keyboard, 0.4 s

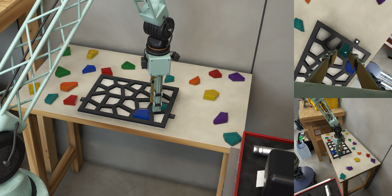R 58 1045 1369, 0 100 0, 14 0 -99, 52. Camera 1935, 1 60 80, 100 -2 0

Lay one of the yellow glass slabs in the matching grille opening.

> d5 r24 w2
